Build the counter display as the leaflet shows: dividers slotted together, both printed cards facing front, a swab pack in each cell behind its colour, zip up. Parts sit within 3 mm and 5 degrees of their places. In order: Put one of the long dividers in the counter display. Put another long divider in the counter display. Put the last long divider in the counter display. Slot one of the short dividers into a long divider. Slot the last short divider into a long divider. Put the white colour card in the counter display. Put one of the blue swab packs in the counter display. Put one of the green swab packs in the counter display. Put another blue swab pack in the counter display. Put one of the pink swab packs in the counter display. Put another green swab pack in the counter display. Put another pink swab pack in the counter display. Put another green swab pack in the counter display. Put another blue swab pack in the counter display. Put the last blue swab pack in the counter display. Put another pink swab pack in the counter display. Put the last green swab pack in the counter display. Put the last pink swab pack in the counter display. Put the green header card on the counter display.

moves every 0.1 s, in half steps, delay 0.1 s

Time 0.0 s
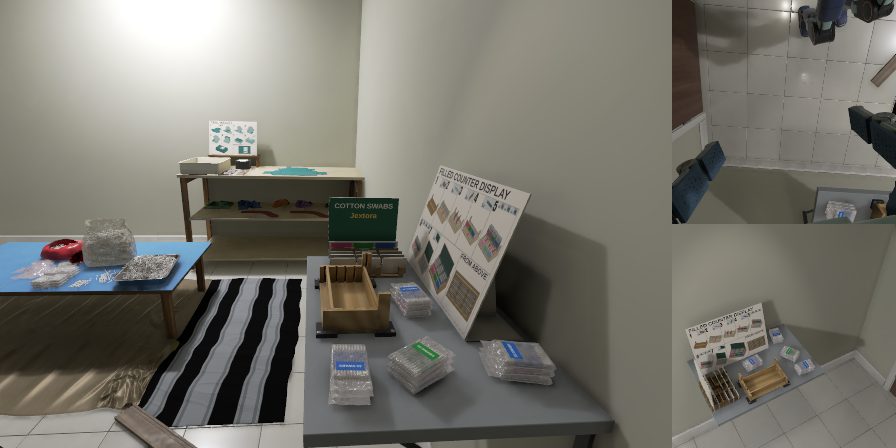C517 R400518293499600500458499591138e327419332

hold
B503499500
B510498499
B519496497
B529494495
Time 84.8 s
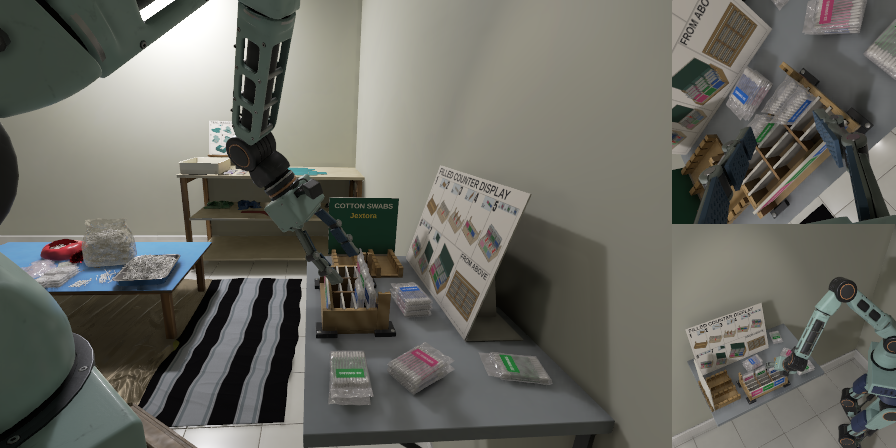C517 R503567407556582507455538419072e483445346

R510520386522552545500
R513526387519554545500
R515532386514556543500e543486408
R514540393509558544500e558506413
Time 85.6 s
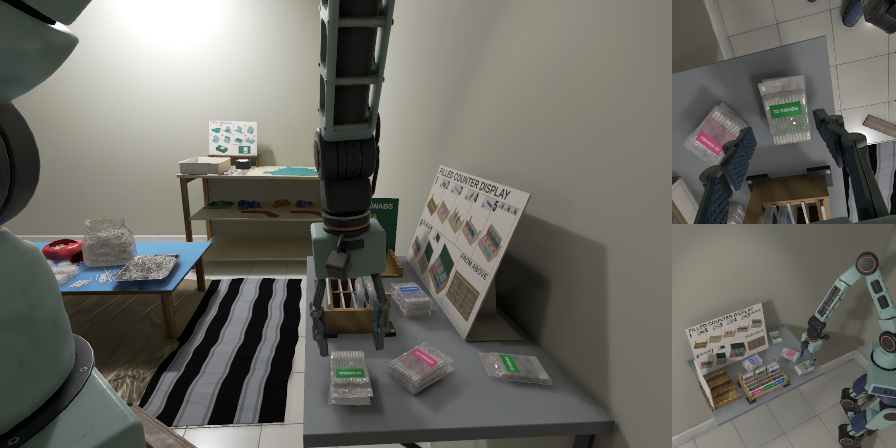C517 R507580360502600507400503493072e502439304

hold
R499500498498500501500
hold
hold
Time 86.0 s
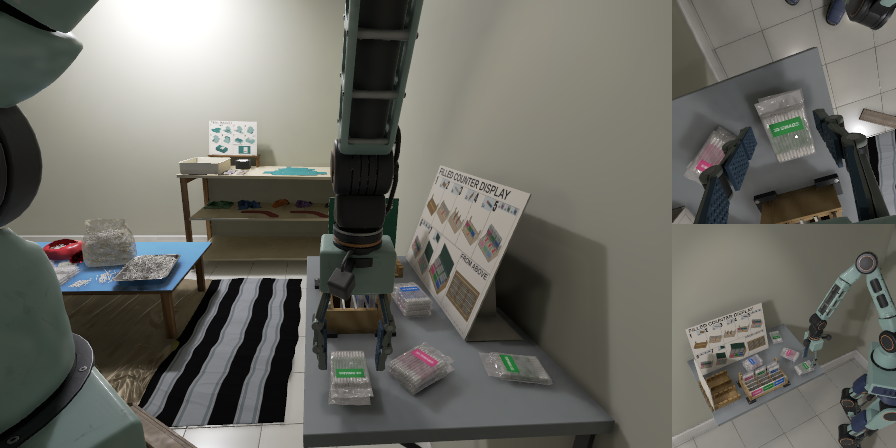C517 R507582358499600507400499498072e504440303

R503522501500496500500
R503544501500492500500
R502544499
R500530500
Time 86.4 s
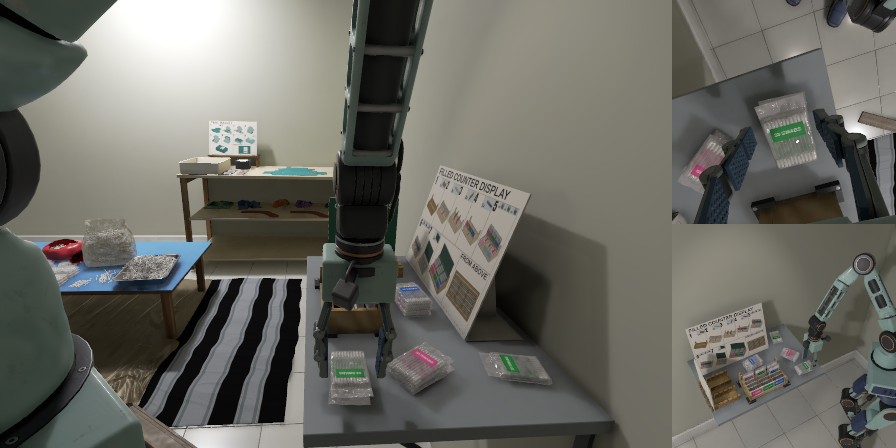C517 R507588358498600507400499494072e507444307

R500516500
R501508502501500497482
hold
R500500500500500500500
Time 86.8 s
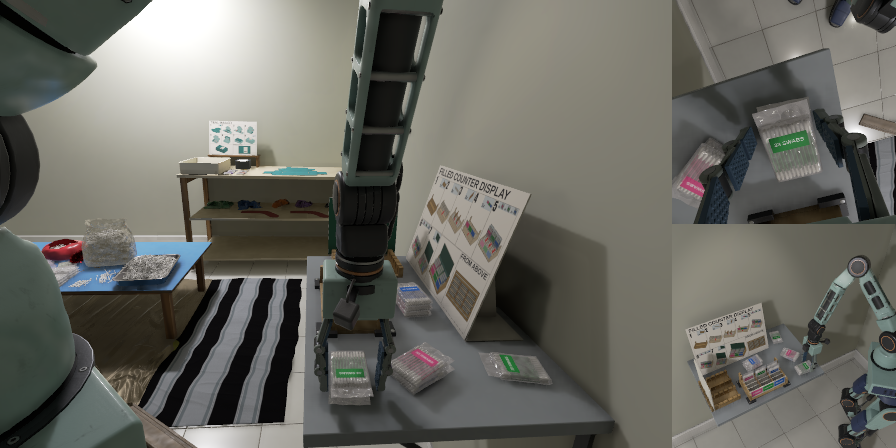C517 R507592358499600507400500494070e507445310

hold
hold
hold
R500496500
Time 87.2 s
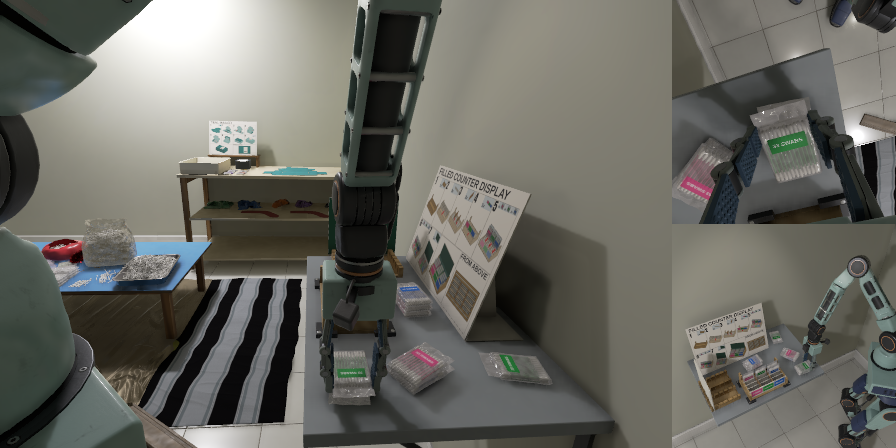C517 R507592358499600507400500494056e507445310

R498474501
R493446504
R477424520
R459412540501496497500e456456480
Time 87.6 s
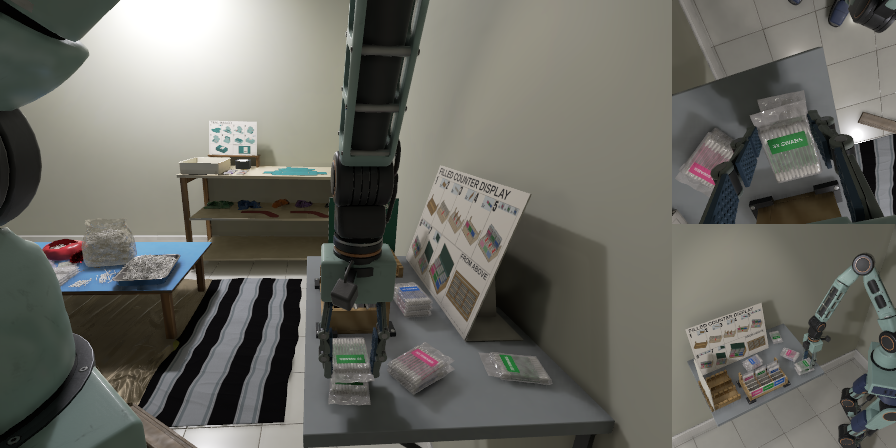C517 R506583359499600507400500495056e505441306

R446412561499486487500
R444418572498474475500
R442424583499464465500
R449430587496458457500
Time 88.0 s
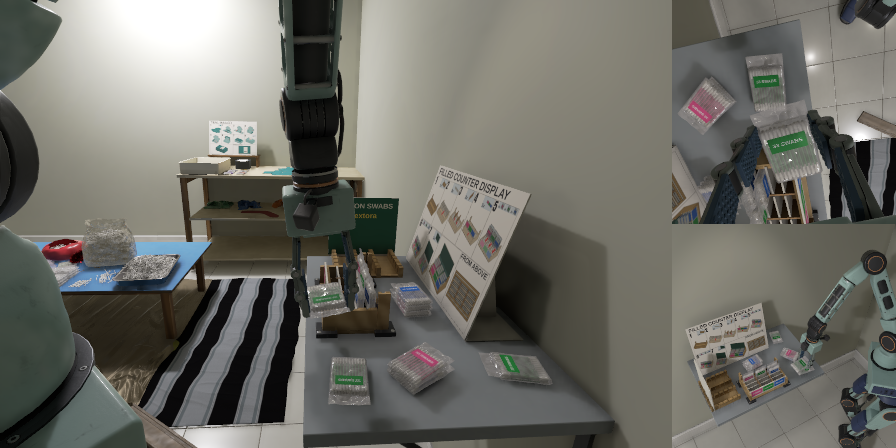C517 R494563375516598507404517476056e485427312

R460436593491452449500e436492567
R467442597486450445500
R481454593480454444500
R494464587475456442500
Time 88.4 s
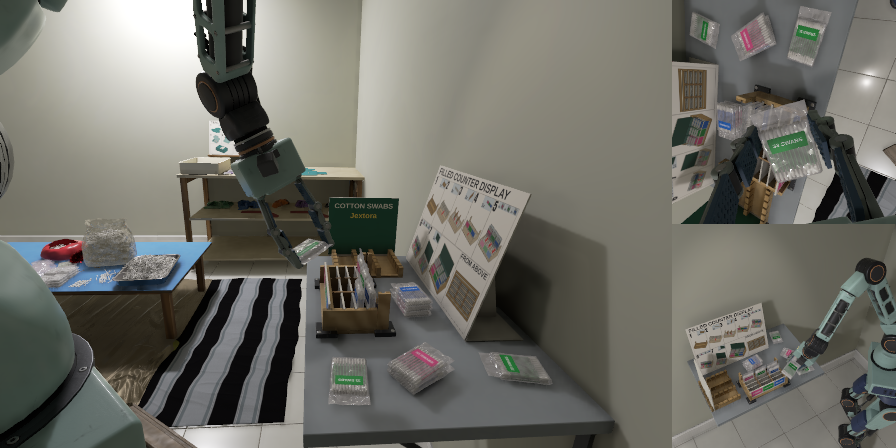C517 R488550396551585508433546441056e474429330

R508476583470458443500
R521488577468460442500
R533502569462464441500
R541514564458470439500e468590599
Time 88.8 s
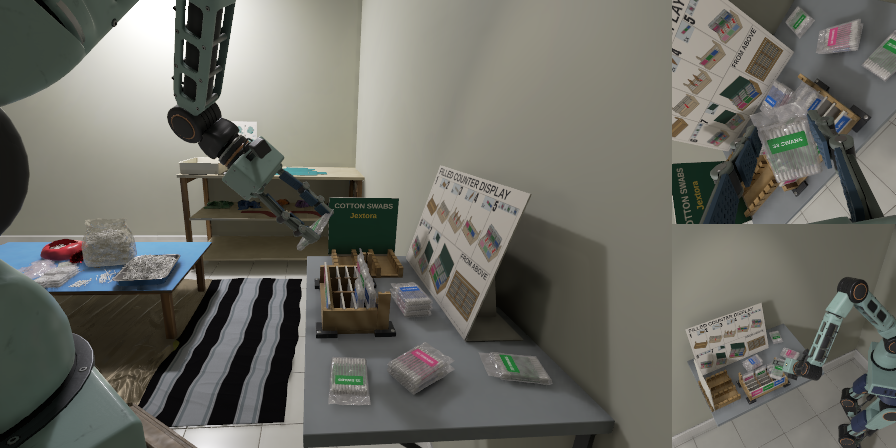C517 R491546411577563509471547417056e469439347

R550530558454474439500e469606596
R556546550452478440500e465618589
R554566536453484445500e464632580
R547578525456490450500e465640568
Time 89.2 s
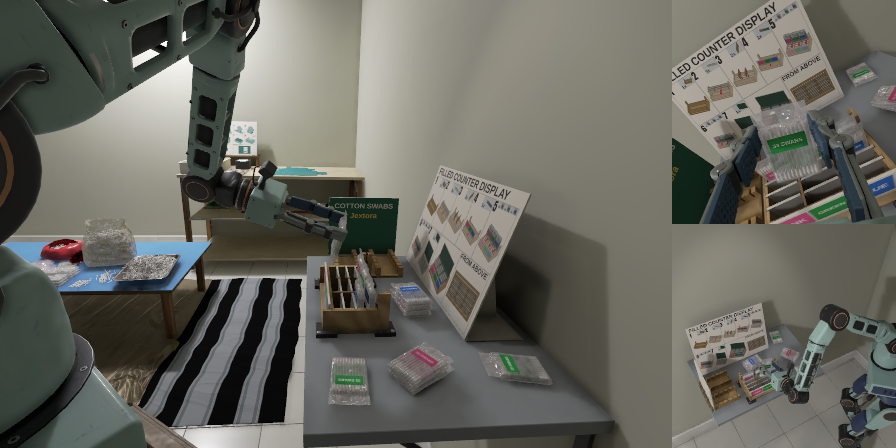C517 R502553423596528508502519402056e462461368

R531568511467494464500
R516550502481496479500
R508526497492498491500
hold
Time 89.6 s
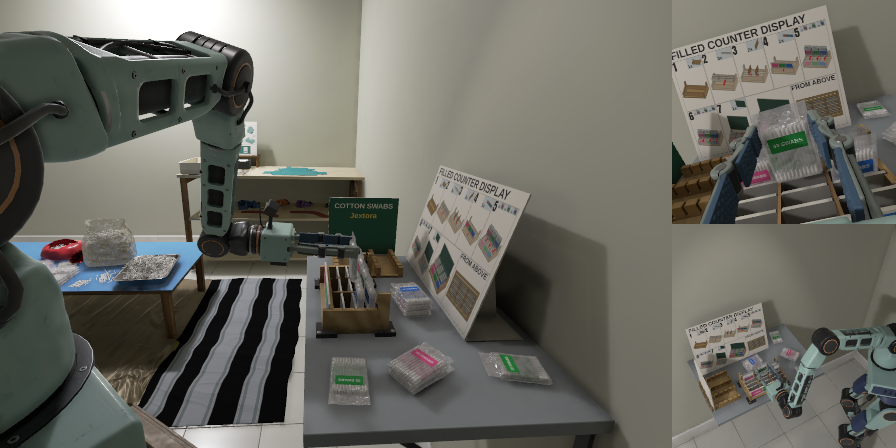C517 R507566426600506507508496400056e456486379

hold
hold
hold
hold
R504518500501500502500
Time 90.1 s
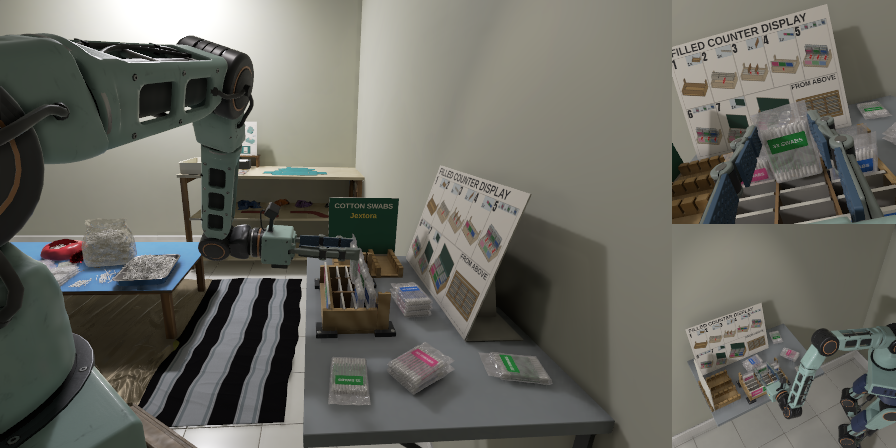C517 R507566426599507508508496400056e456486379

R507534500
R506546498501502502500
R502548499
R499546498e502544506
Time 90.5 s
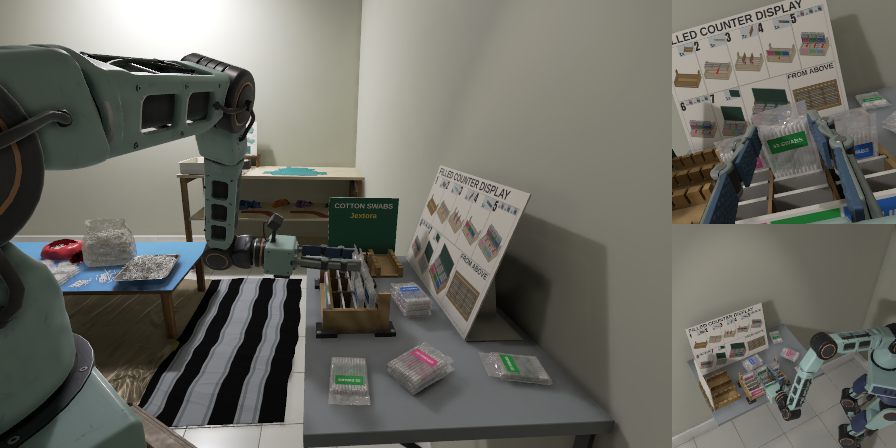C517 R508574426599508507507497400056e456491380

R499540498
R502524499
R500506500500498500500
hold
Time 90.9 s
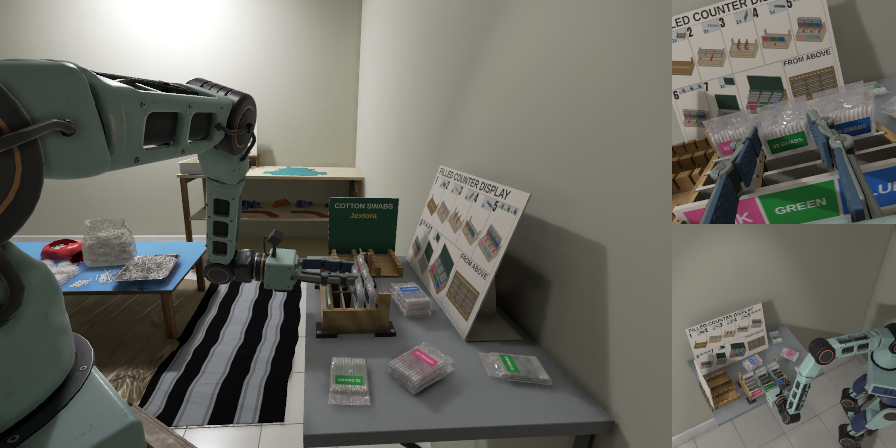C517 R508580425599507507507497400056e456498381

R500500500
R500500500500500500503
hold
hold
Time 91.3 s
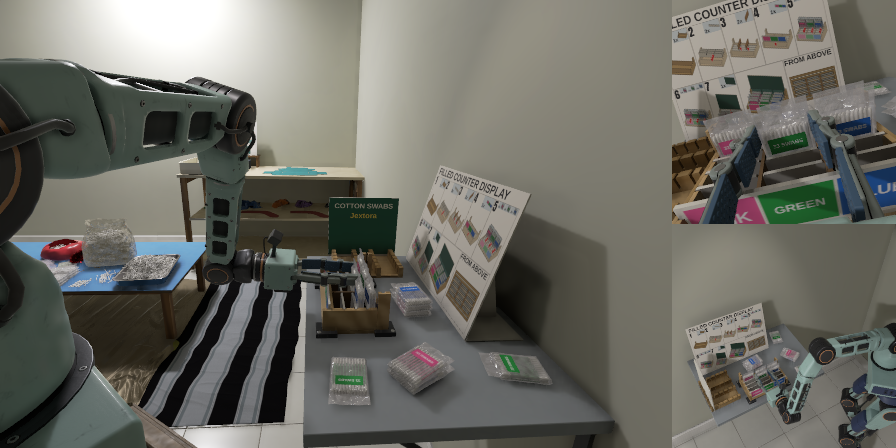C517 R508580425599507507508497400060e456498381

R500494500
R496486500
R476476496
R459468491497502507500
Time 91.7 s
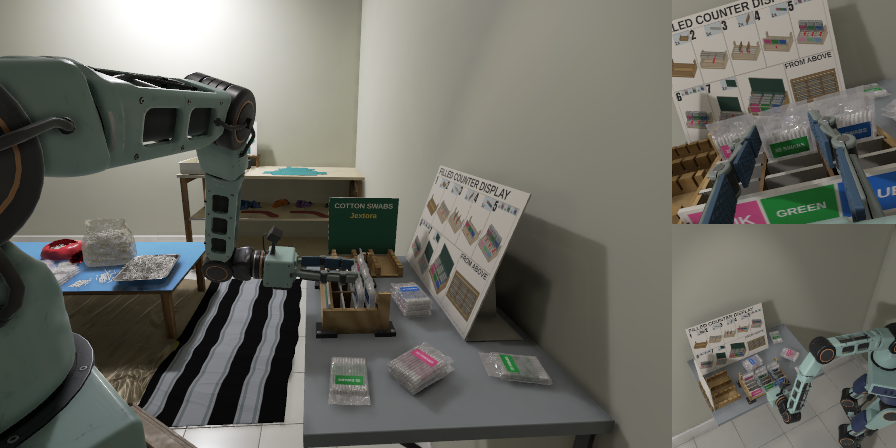C517 R507578425599507507508497400060e456497380

R468450476483504530500
R491434456471504554512e570338446
R519434433467502567500e603322410
R540446417465498570500e613338380
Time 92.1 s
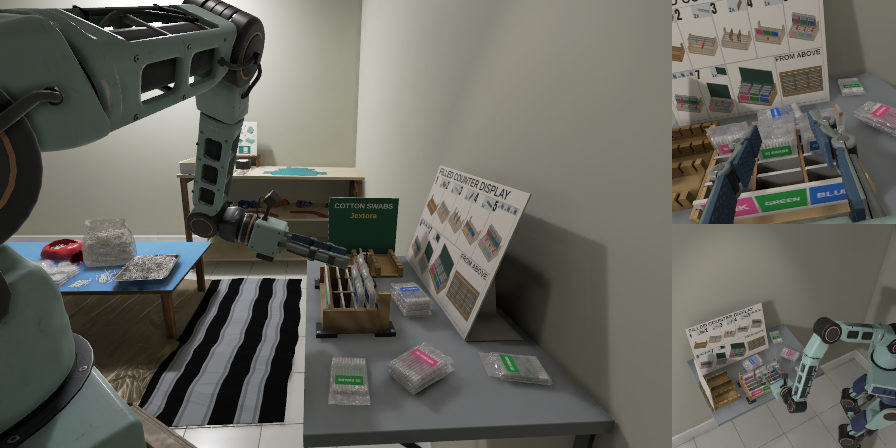C517 R503565416591542502510483402066e467465369

R559464410467494574500e613364358
R572482406468492575500e608398350
R582500409471490573500e605442356
R588516415476486573500e608482369
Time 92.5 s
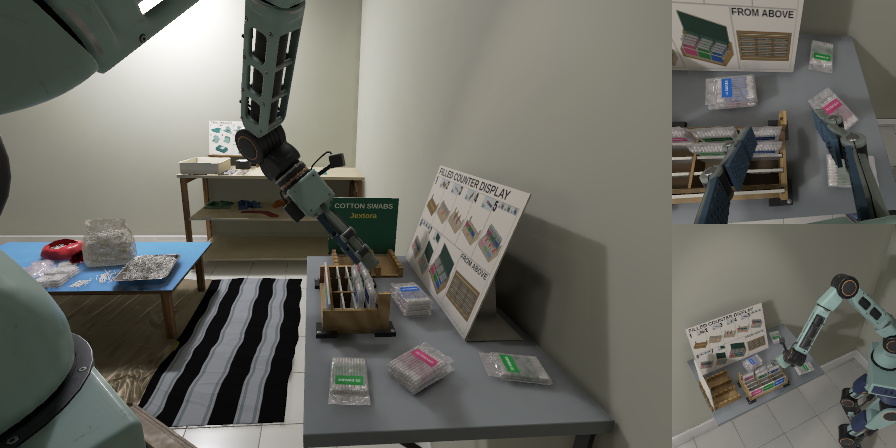C517 R516560395555583492529472409072e490443337

R591534423482484571500e614526386
R590548430486484571500e622568405
R586564438489486569500e620604428
R575574450492486562500e603628453
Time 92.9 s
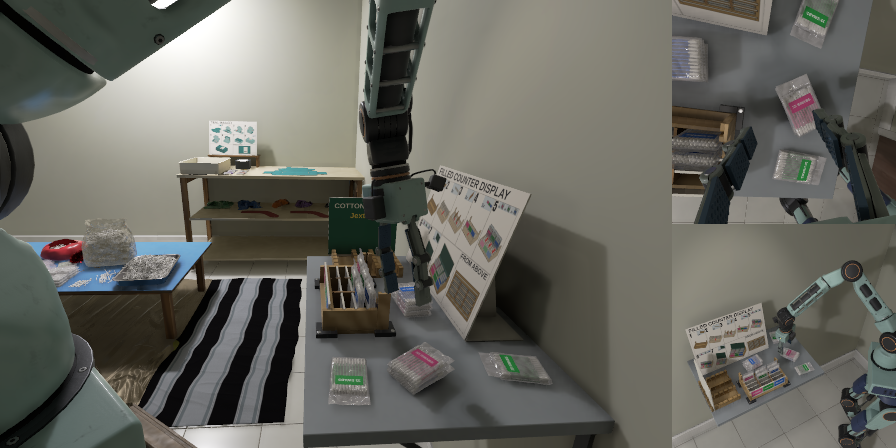C517 R535570380506599486552485416072e514456316

R549570466495488551500
R524554482498490534500
R510528494500494514500
R503510498499498503500
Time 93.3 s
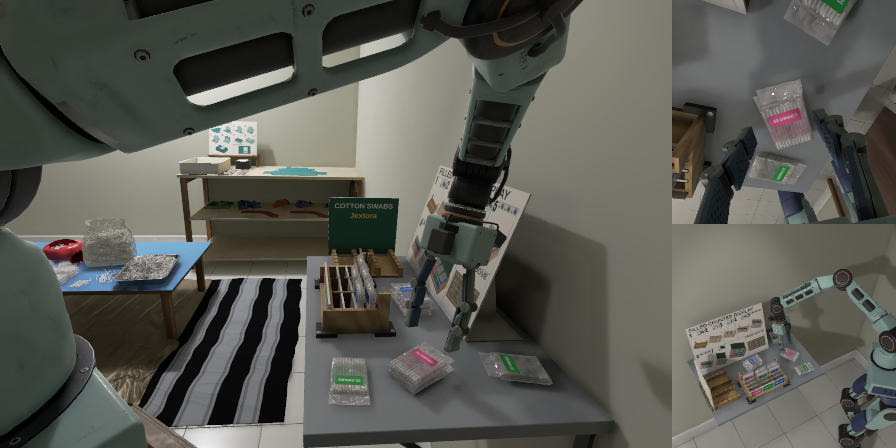C517 R541581375479597484560500420072e525474313

hold
hold
R501520502500496500500
R501542502500494500500
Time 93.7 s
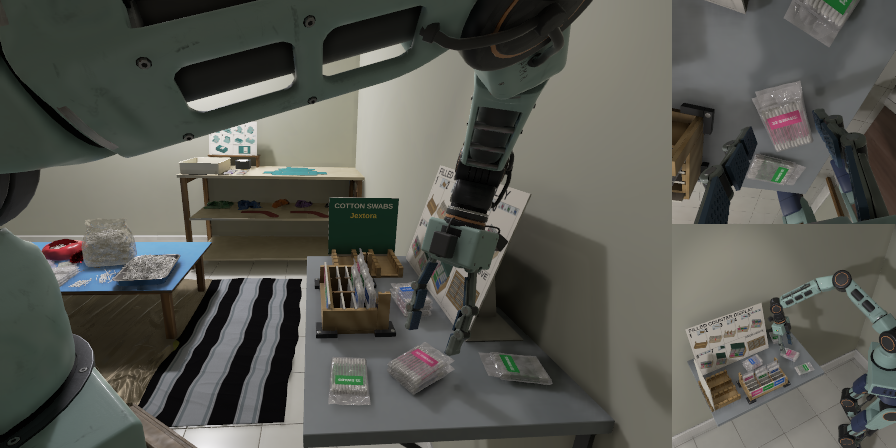C517 R542582375479596484561500420072e525476313

R501544502
R499530503502498499500
R498516501
R500508500500500500483
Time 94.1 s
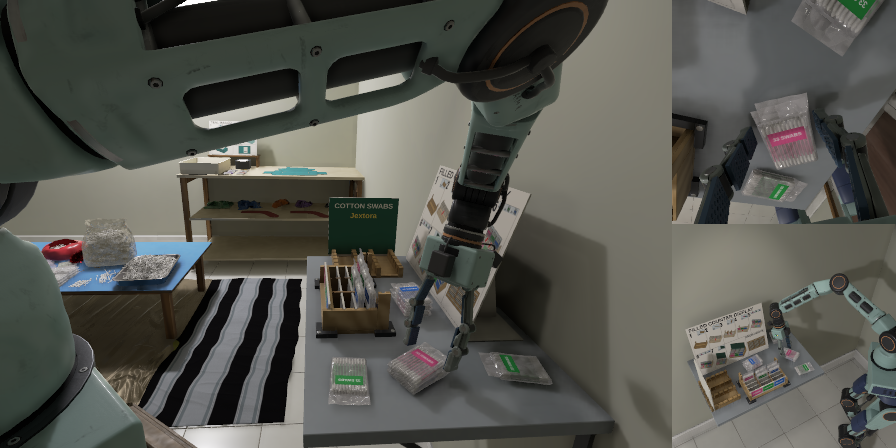C517 R541591375479596484563500422072e526481315

R500504500
R500502500
hold
R500496500
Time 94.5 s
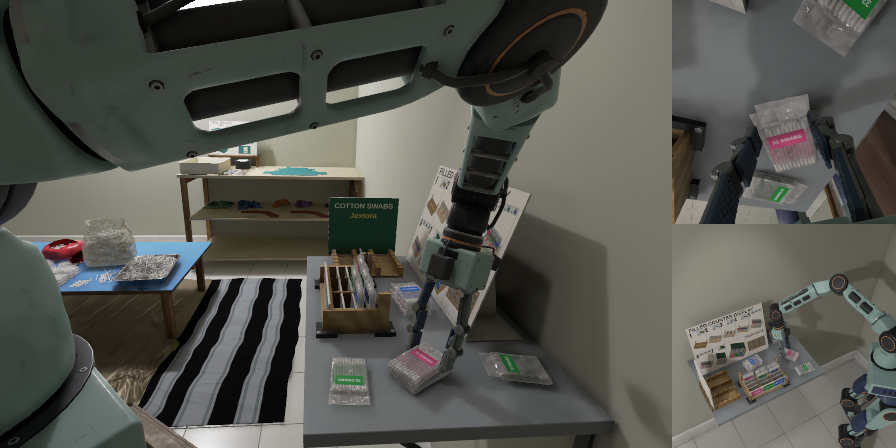C517 R542591375479596484563500422056e526481315

R500474500499500498500
R498448501500500496500
R490420511501502487500
R483404525501506480500
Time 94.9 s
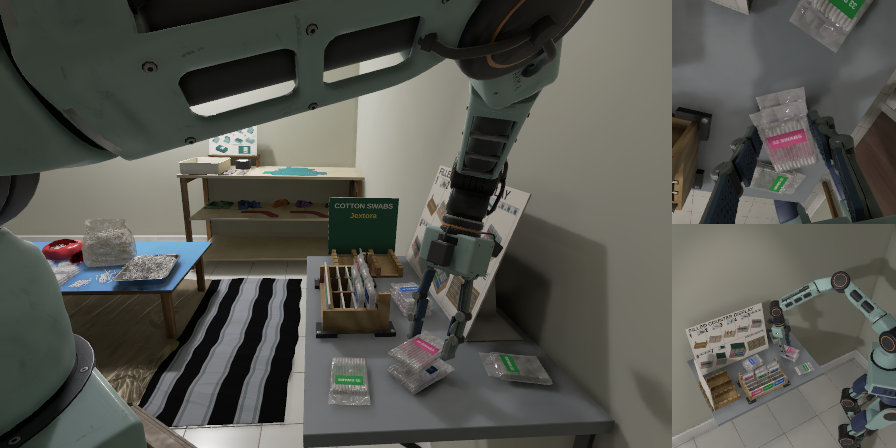C517 R541581376484597484562497422056e524472314

R469402544502508473500e455416512
R459410558502510470500
R452420569504510469500
R446432578504510466500
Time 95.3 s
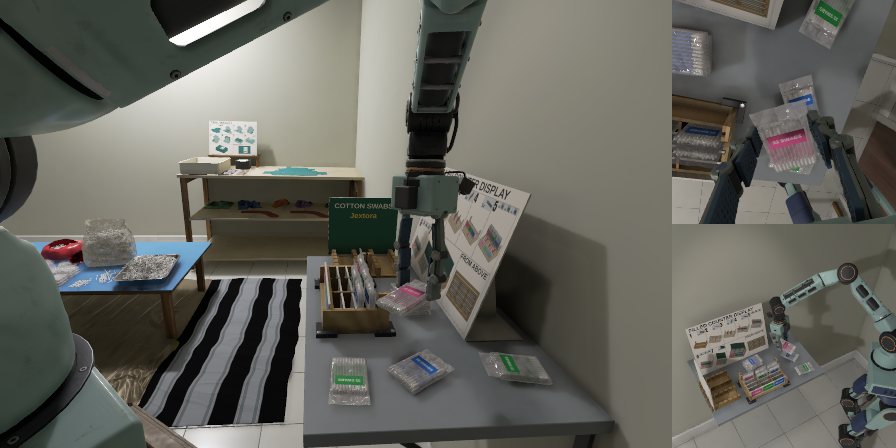C517 R535562386502599486555487418056e515458317

R441442586506510465500
R439448589508510464500
R439456589510510460500e428480570
R439464594513512458500
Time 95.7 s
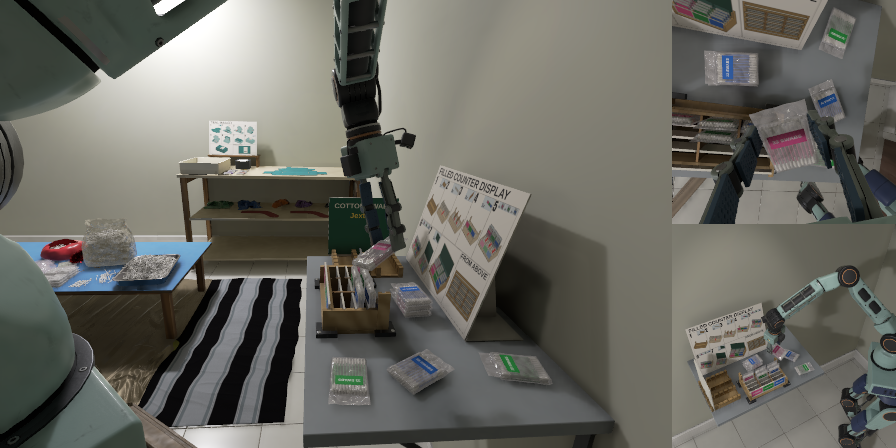C517 R521549408532594489542476412056e496447335

R437472598517512456500
R439480597519512452500
R442494599522512445500
R449508595526512438500e401568602
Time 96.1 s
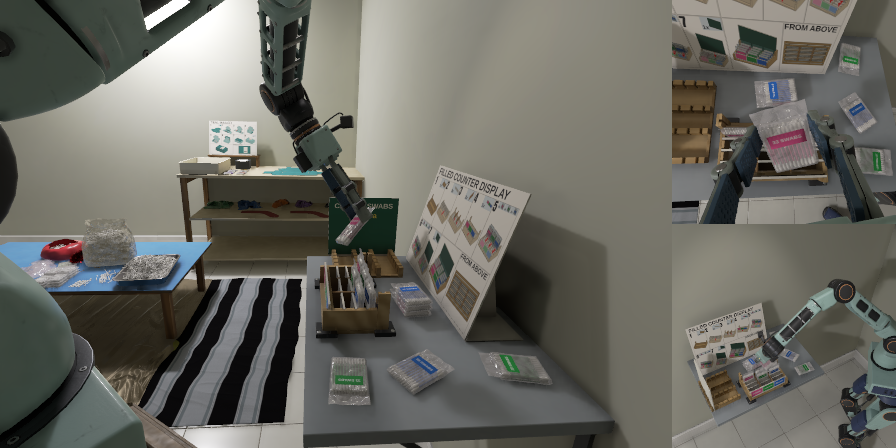C517 R508544430564577496523475406056e477451355

R462526582532510434500
R477544560534508435500
R499566532533504441500
R514582510528500451500
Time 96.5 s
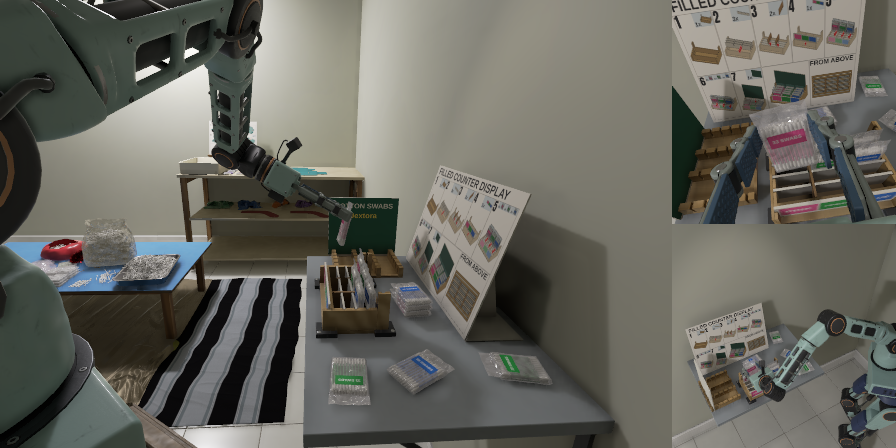C517 R503553444592538504508490401056e458472374

R519574497516498473500e482580528
R515556493e501548513
R508530495e506522506
R502512496500500500500
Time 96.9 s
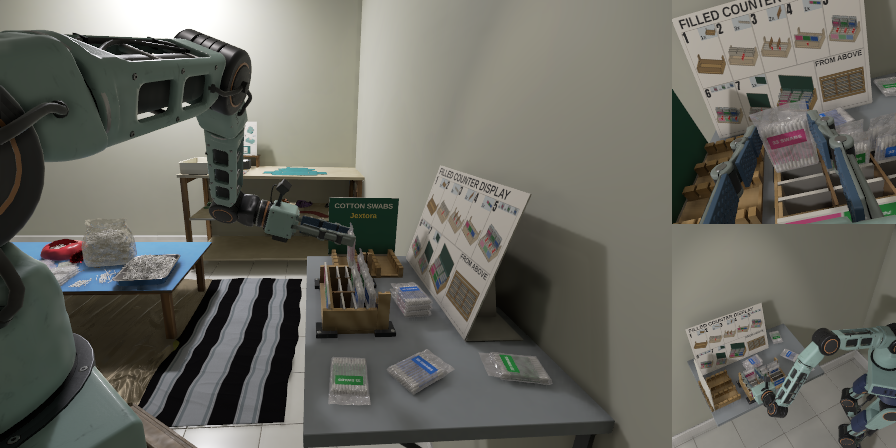C517 R505565443596526507508496400056e456485379

hold
R502500499
hold
hold
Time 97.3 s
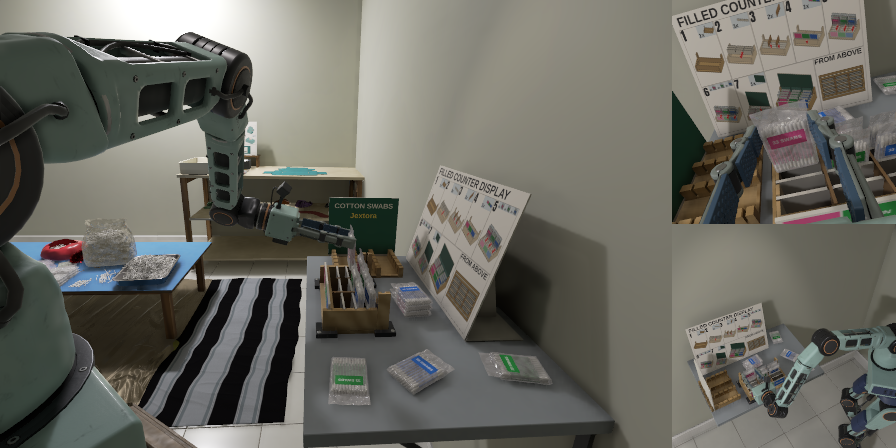C517 R506565443596526507508496400056e456485379

R502516499
R504534500
R503548498
R501552497
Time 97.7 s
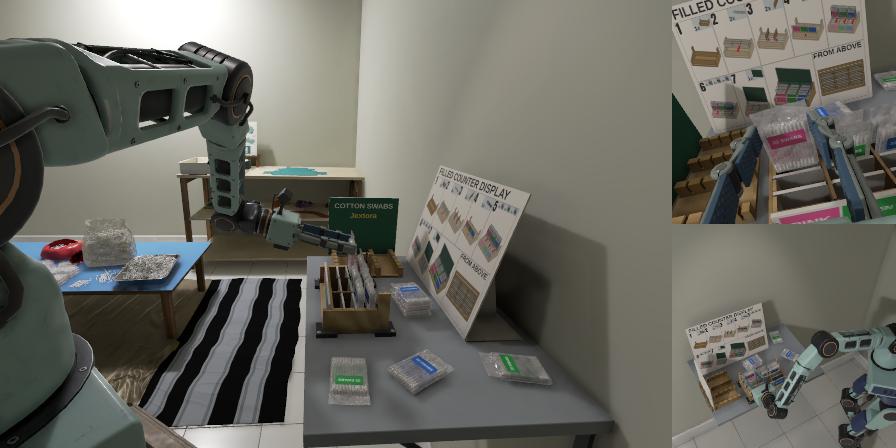C517 R506572443596526506508496400056e455490380

R501548497
R502540499
R502522499
R500506500
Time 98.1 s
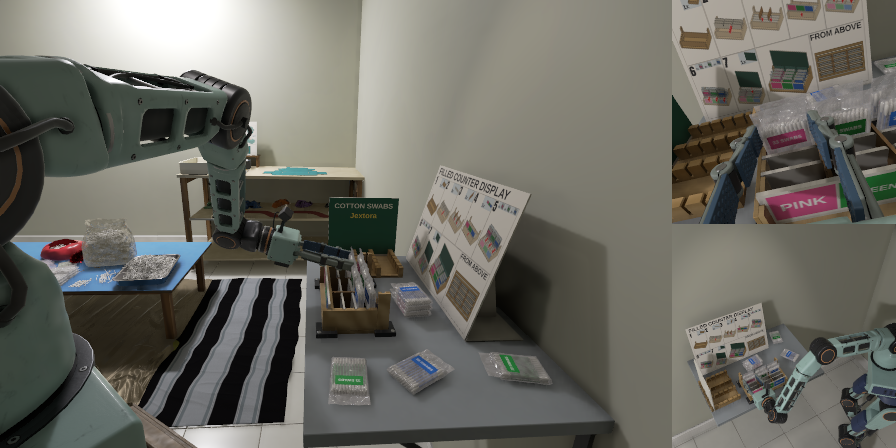C517 R506580442596526506508496400056e454497381

R500500500501500502500
hold
R500500500500500500503
hold
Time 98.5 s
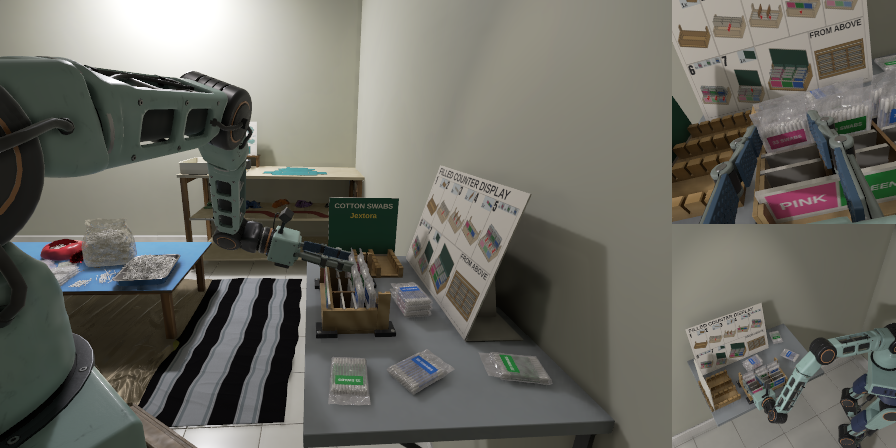C517 R506580442596526506508497400058e454497381

hold
R499494498
R496486498
R479478497
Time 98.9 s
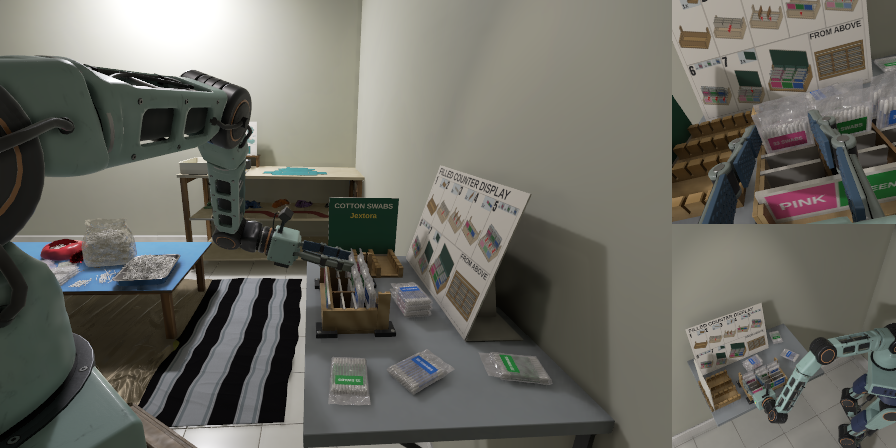C517 R506579442596526507508496400060e454495381

R461472492503500505500e494470499
R466468470520506520500e525426484
R486462445538514537512
R500464422546522549500
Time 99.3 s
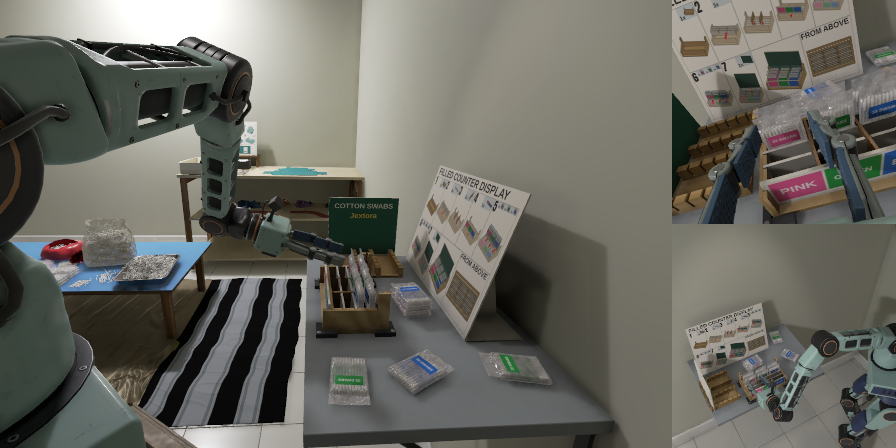C517 R500572436592538508503513401060e459479377

R503472405548528552500
R507480393546532553500
R512486385543538556500e584390394
R515494383539542556500e577404384
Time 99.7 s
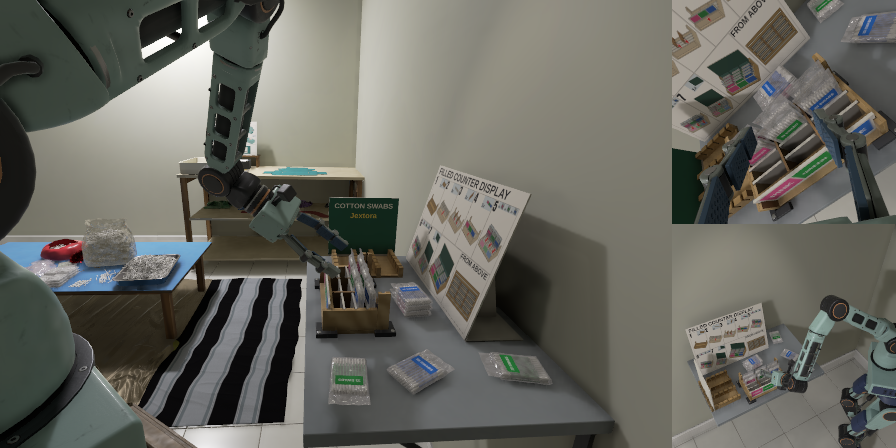C517 R500567416576565509476541412071e471457363

R517502382533544555500e564418378
R517512382529548555500
R519522381524552556500
R521532382519554555500
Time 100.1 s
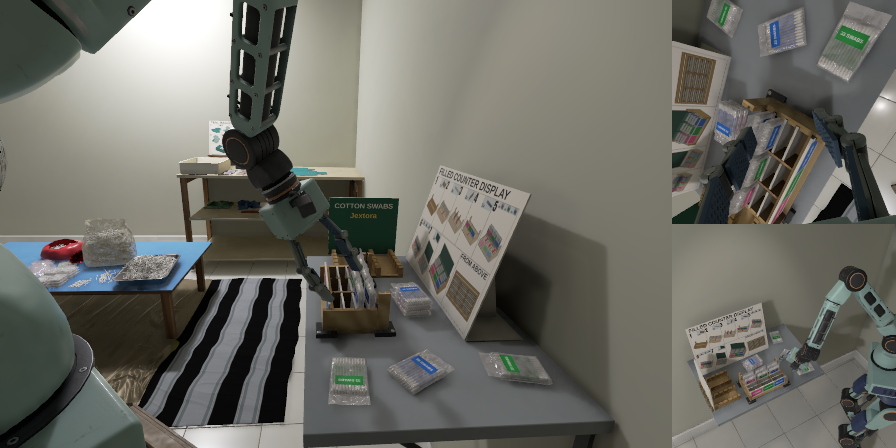C517 R502568390547588508432542439071e485439336

R522540386516554554500
R522550391511556555500e574512400
R522554405506554551500e590538407
R517554430502540537500
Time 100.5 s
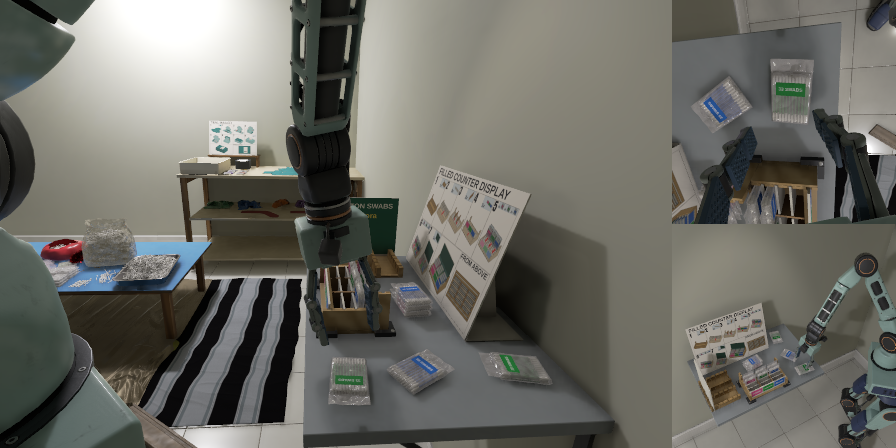C517 R506578366513599507403514478071e495435313

R511546455500524522500
R504526481498510508500
R501508494
hold
